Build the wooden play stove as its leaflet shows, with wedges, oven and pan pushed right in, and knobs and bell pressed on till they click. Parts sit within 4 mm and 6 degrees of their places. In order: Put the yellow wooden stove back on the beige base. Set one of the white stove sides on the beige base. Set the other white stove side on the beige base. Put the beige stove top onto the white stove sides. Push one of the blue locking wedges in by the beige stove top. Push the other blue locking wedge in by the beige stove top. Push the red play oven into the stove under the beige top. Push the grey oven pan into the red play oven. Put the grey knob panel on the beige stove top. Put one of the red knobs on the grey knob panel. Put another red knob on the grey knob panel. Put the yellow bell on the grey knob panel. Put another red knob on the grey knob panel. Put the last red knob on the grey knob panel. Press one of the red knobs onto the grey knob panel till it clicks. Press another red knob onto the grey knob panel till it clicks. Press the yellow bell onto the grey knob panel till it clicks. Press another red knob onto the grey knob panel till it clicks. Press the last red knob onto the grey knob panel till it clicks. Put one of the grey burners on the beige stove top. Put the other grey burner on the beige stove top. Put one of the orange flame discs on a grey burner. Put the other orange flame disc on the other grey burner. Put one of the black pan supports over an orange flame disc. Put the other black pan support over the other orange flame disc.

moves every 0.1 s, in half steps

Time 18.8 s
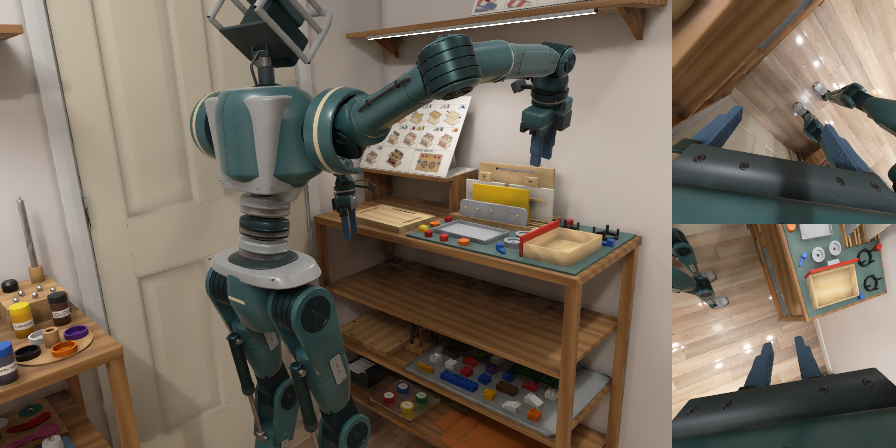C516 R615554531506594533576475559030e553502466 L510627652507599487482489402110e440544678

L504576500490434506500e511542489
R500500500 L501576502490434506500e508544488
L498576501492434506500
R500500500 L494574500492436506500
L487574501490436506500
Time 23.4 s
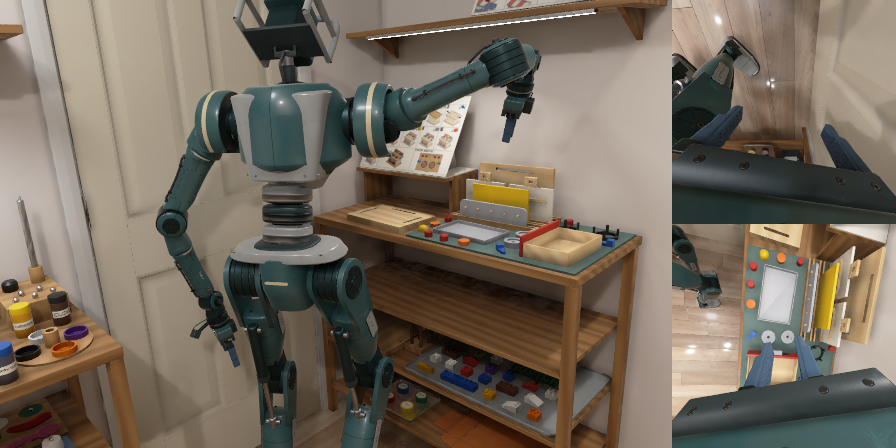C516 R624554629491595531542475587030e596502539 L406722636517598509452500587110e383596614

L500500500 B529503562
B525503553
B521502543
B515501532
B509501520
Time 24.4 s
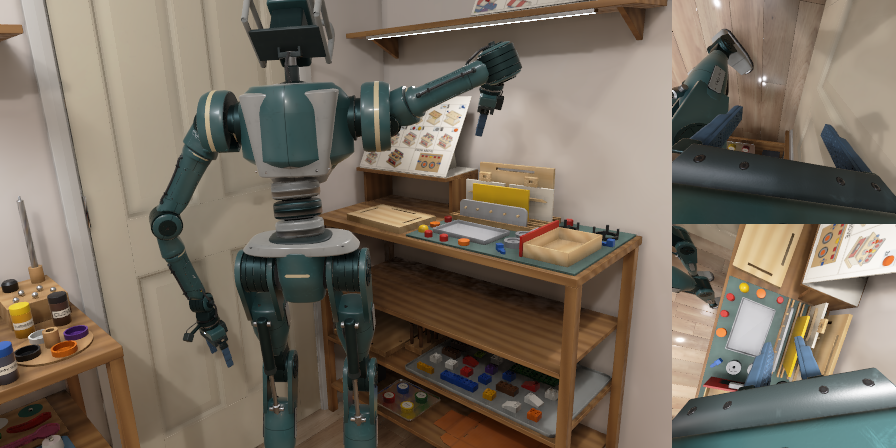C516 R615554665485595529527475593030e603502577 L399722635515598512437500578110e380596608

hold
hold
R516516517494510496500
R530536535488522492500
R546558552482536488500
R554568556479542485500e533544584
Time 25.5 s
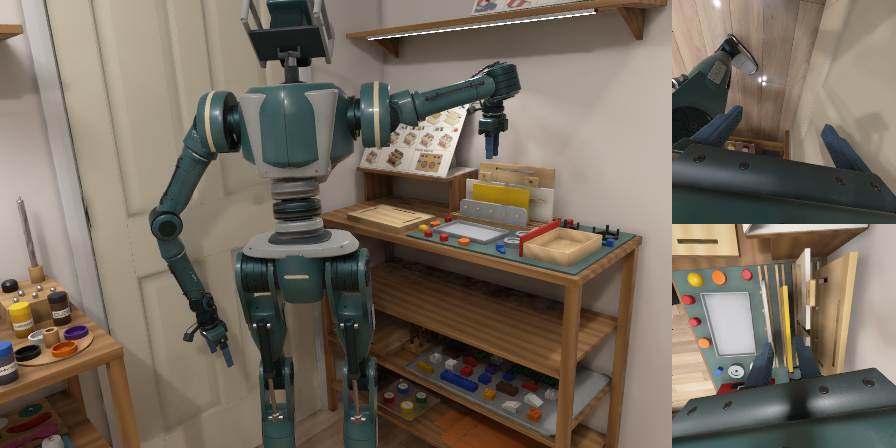C516 R629577680505600508562490577030e611514602 L399722635515598512437500578110e380597608

R497554529491516504500e485458572
R492554532492514506500e480462580
R491554530493512505500e482482575
R491558525496508506500
R492550516498506505500
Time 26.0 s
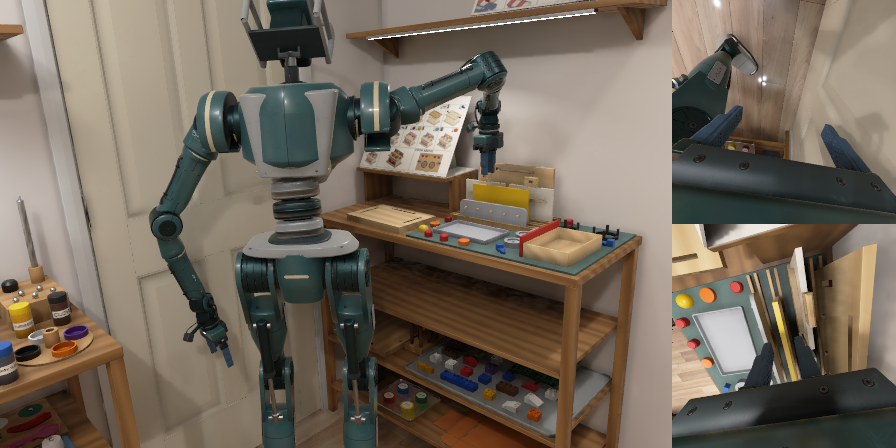C516 R628592688501600500572499570030e607507621 L399722635515598512437500578110e380597608

R497526508
hold
hold
hold
hold
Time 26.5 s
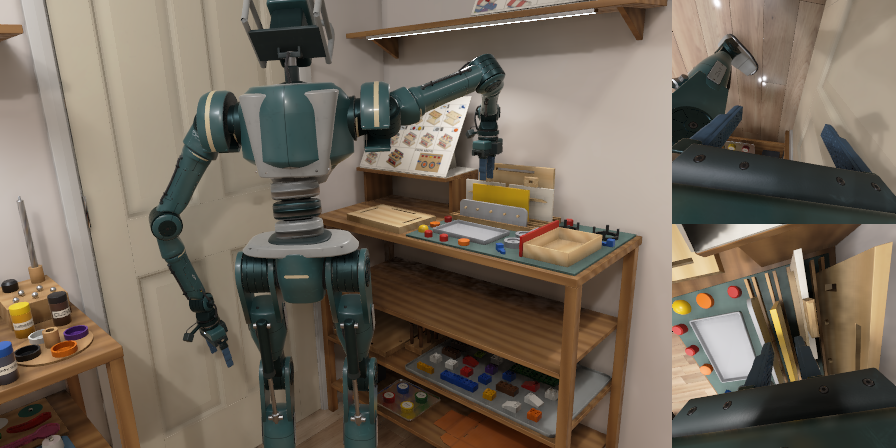C516 R627595689500600500573500569030e607508623 L399722635515598512437500578110e380597608

R501516493499500498500
R502532490497498497500
R502540490
R500538496
R499534498
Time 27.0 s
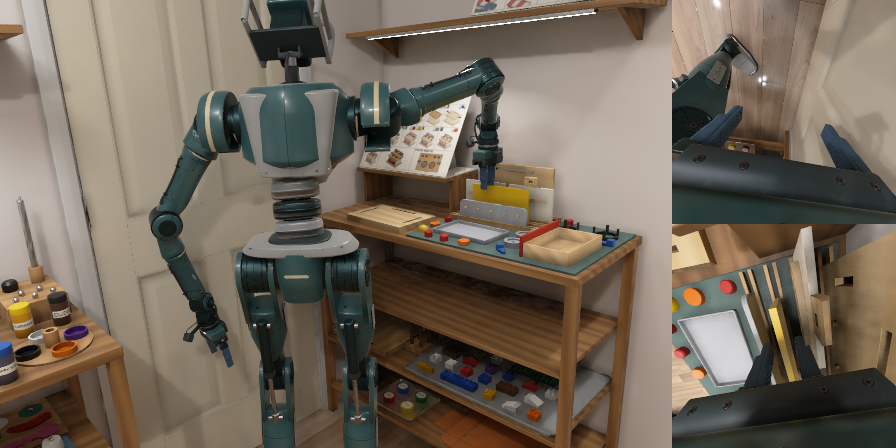C516 R628604687502600498572500570030e607511625 L399722635515598512437500578110e380597608

R500528500
R500516500
hold
R500500500
hold
R500500500500500500470
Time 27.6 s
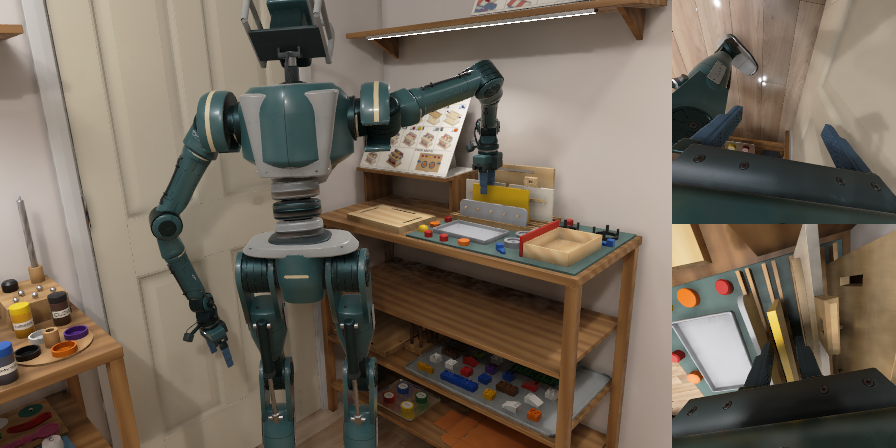C516 R628607687502600499572500570030e607512627 L399722635515598512437500578110e380597608

hold
hold
hold
hold
hold
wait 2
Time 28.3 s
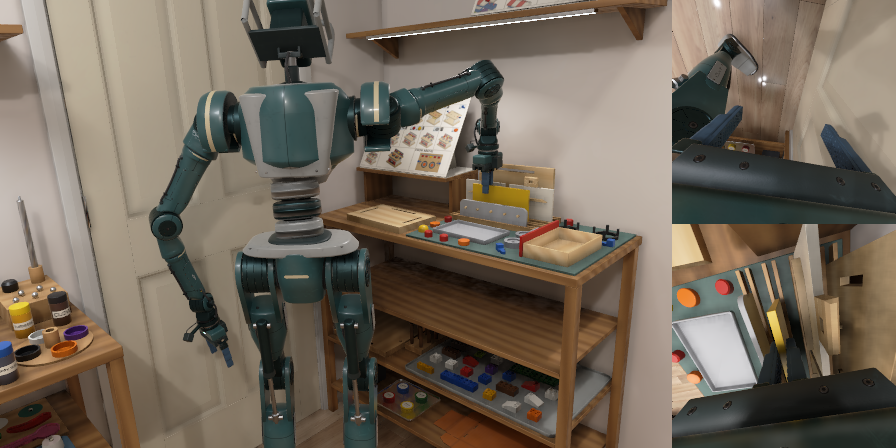C516 R628607687502600499572500570009e607512626 L399722635515598512437500578110e380597608

R500478500
R502452499
R501426493499504498500
R503416481497508499500
R510418457492518501500
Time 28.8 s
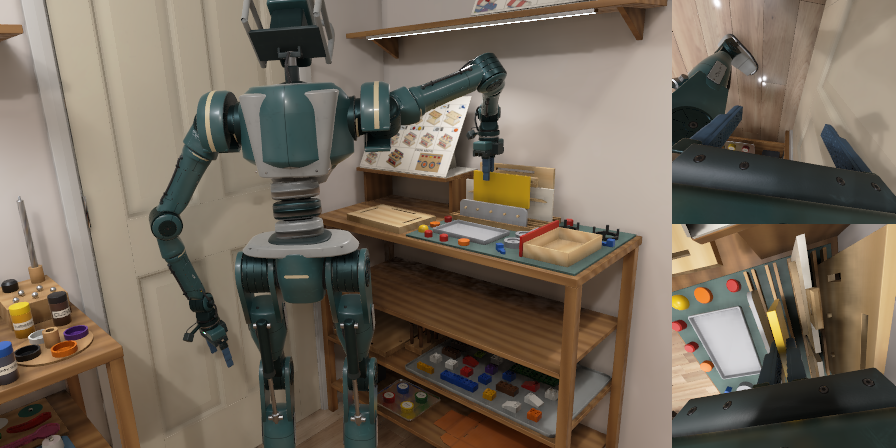C516 R628593685502600498574500567009e607507620 L399722635515598512437500578110e380597608

R519428431488528503500
R526436411487524501500
R531446403489516500500e499478426
R529468403496520502500e492472423
R523490410506528504500e486470426
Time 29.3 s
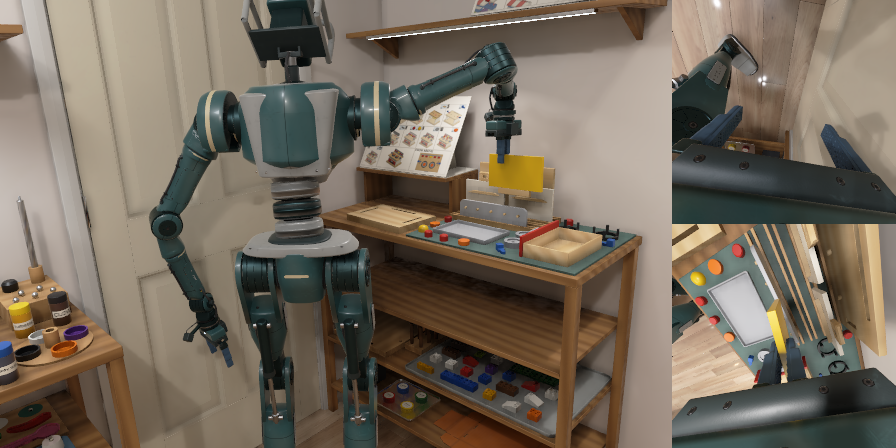C516 R635578663499600492586505550009e607501601 L399722635515598512437500578110e380596608

R517500421509530505500
R512498436506526504500
R507498460502518504500
R504498483501508502500
hold
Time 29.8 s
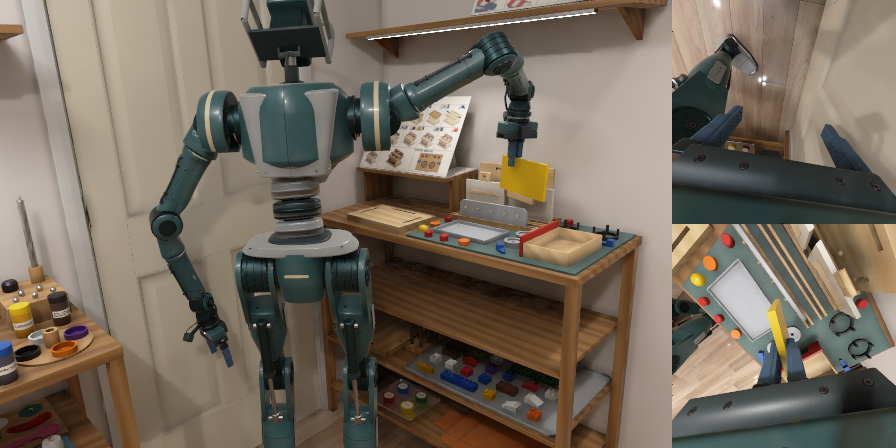C516 R638578648494600498594506533009e604496589 L399722635515598512437500578110e380596608

hold
hold
B500500507
R500500500 B499500523
B499501540
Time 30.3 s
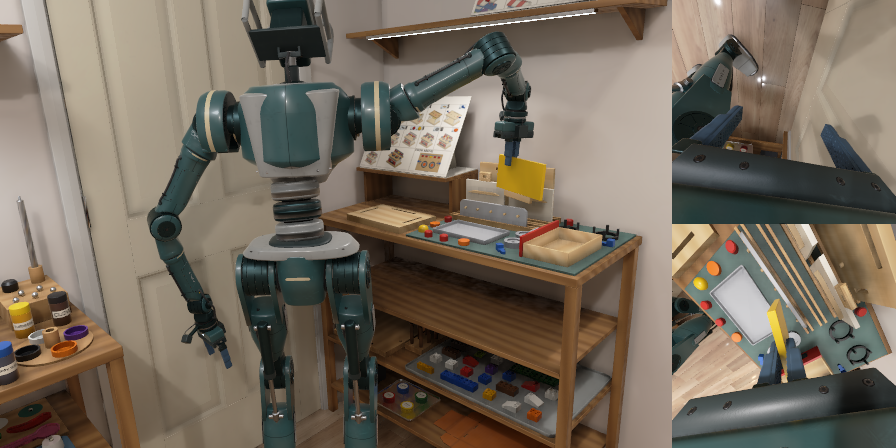C516 R635578655495600498593506537009e604496593 L397722631514598513434500575110e380596606

B498501552
B498501554
B499500546
B499500529
hold
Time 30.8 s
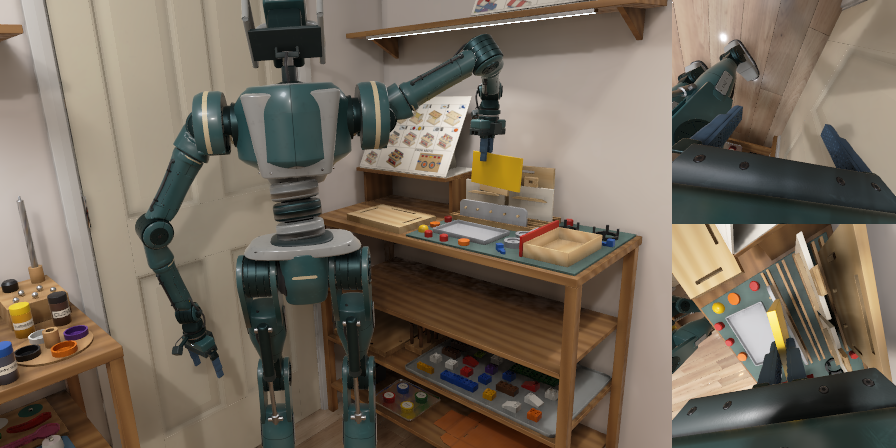C516 R623578678495600497586506551009e602496613 L392722618512598515423500564110e379596588

hold
hold
hold
hold
R474504500499498498500
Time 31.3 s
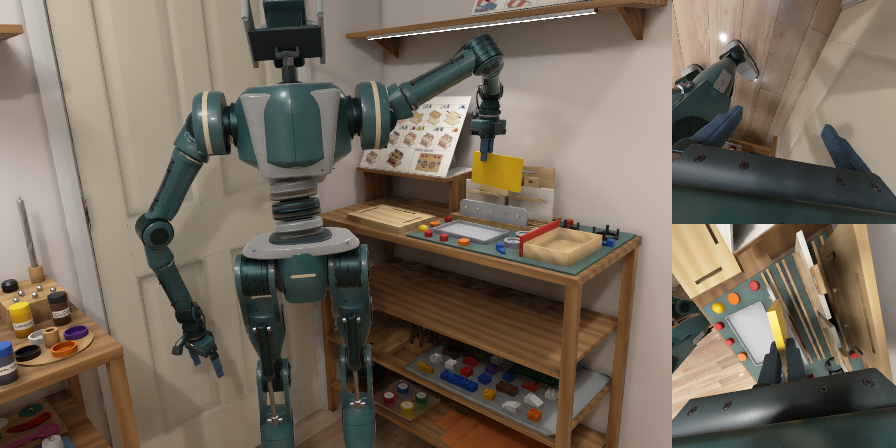C516 R623578677495600497586505550009e602496613 L392722618512598515423500564110e379596588

R444508500500496496500
R416512496501494491500
R396516494502492490500
R386520496502492490500
R389520503501492491500
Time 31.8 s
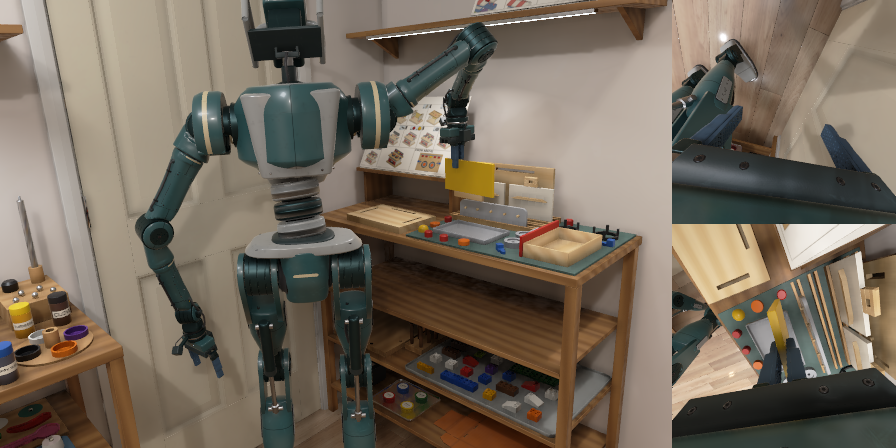C516 R598583677504600499583497556009e598489613 L392722618512598515423500564110e379596588

R393526523500492494500
R399530545498494496500
R411528566499494498500e502528592
R423524580501496502500e490526600
R428522591500496504500e473520607
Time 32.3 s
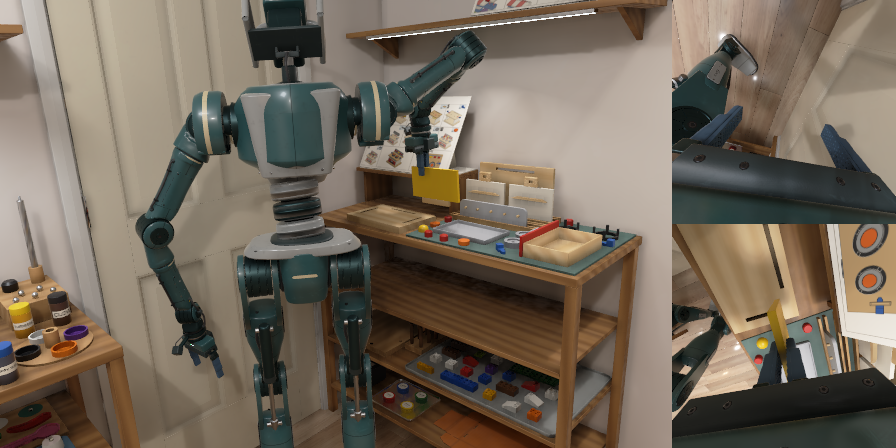C516 R574590693506600499579496561009e597492634 L392722618512598515423500564110e379596588

R429520595
R431518599500496504500
R433518598500496504500
R437520594500496504500
R445522586
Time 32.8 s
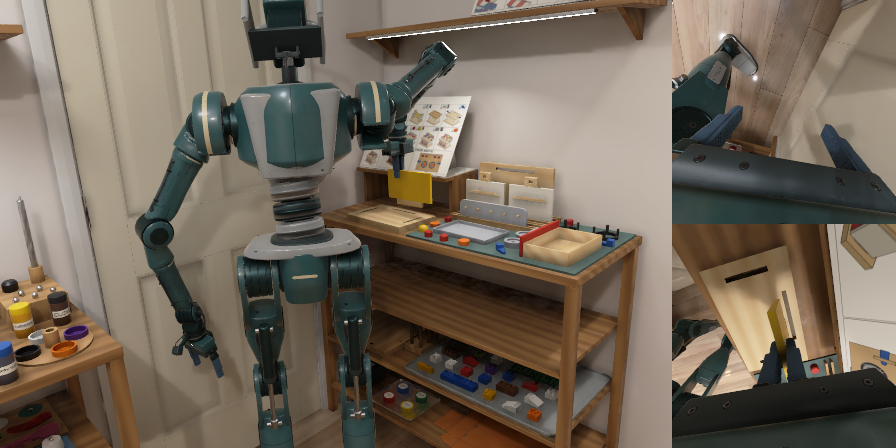C516 R555596718503600498577499564009e582497662 L392722618512598515423500564110e379596588

R464526565502498504500
R485526541
R498516520
hold
hold
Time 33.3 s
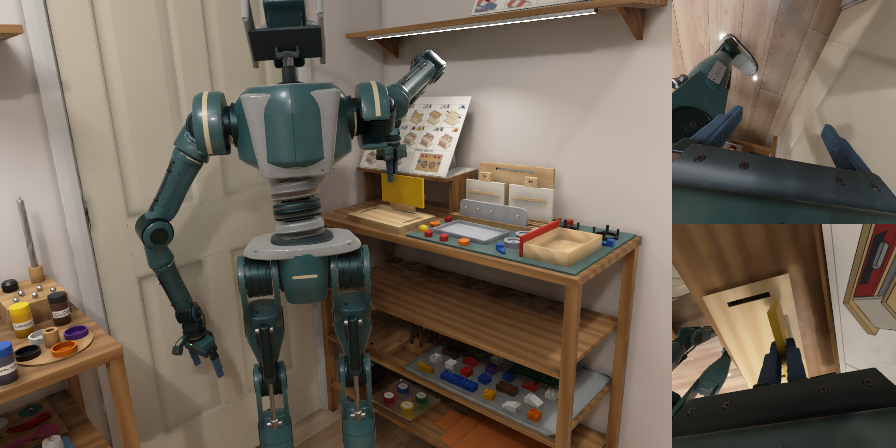C516 R551601725502600498576500564009e576502670 L392722618512598515423500564110e379596588

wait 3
R502498499
hold
R502498499
hold
hold
R501502502
R502504506
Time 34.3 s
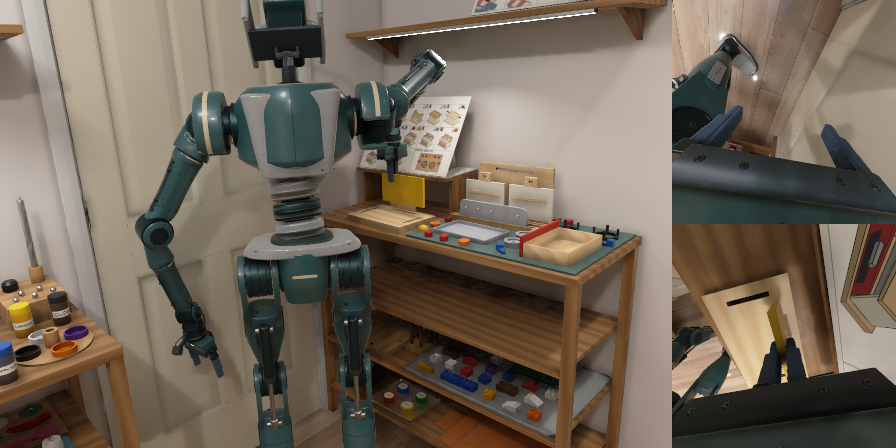C516 R552601726502600498577500564009e576502670 L392722618512598515423500564110e379596588

R501506508502500499500
R501508508
R500508504
R499508503
R500510500
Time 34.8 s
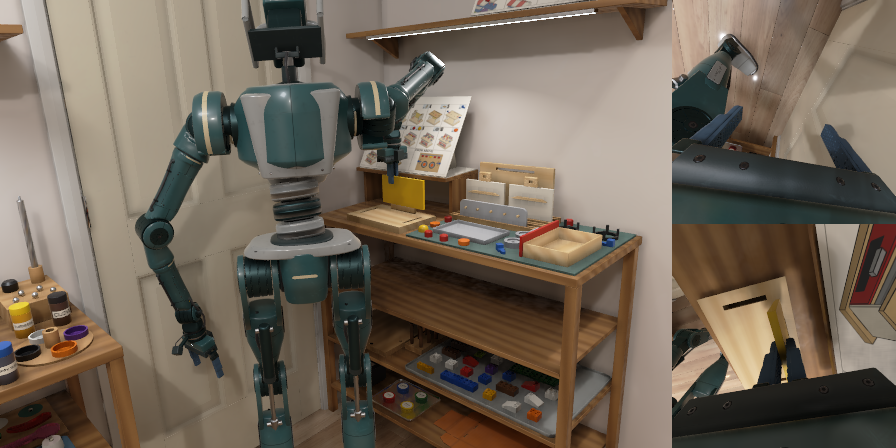C516 R552603727502600499576499564009e575504671 L392722618512598515423500564110e379596588

R500510500
R502510499
R500510500
R500510500
R500508500
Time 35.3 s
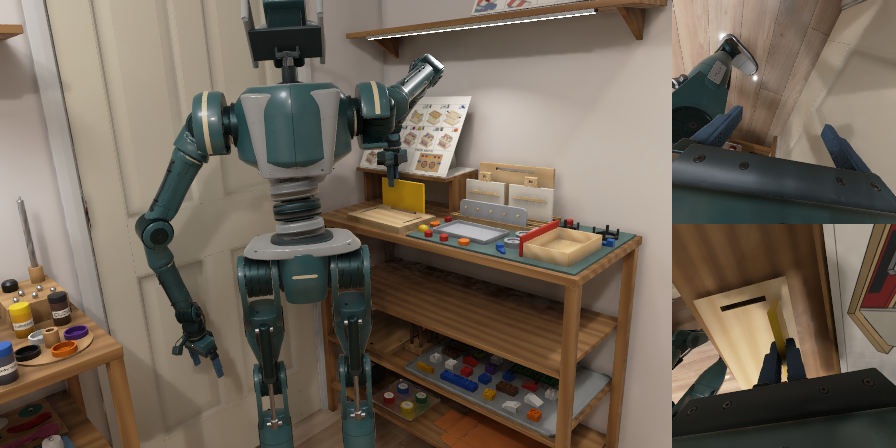C516 R552606727502600499576499565009e575505672 L392722618512598515423500564110e379596588

R502508499
R502510499
R500510500
R500506500
hold
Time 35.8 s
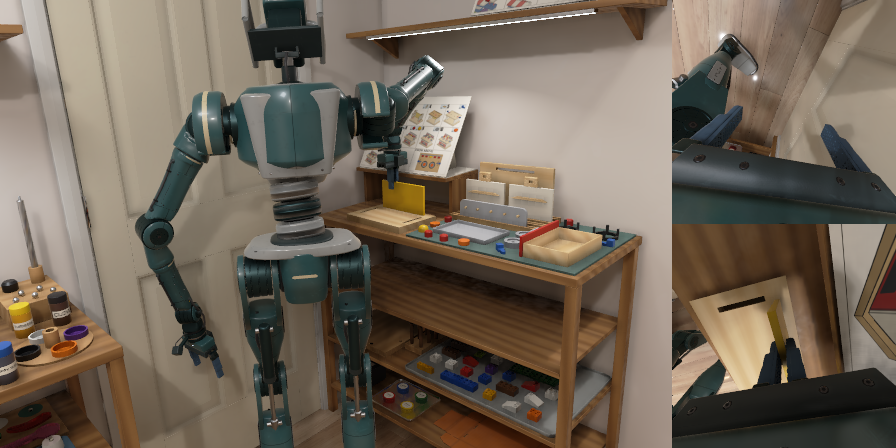C516 R552608727502600500576499565009e574506673 L392722618512598515423500564110e379596588

hold
R500502500500500500514
R500500500
hold
hold
hold
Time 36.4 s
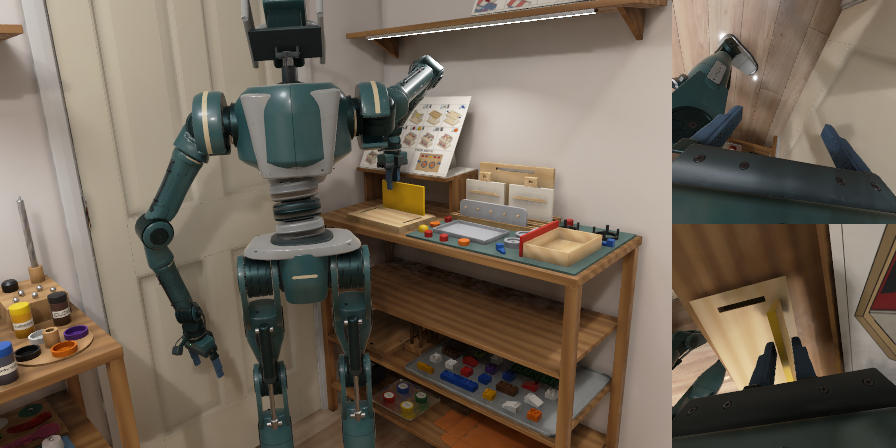C516 R552608727502600500576499565023e575506673 L392722618512598515423500564110e379597588

hold
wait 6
R500478500500500500507
R499456498
R501444493
R509448479498500501500
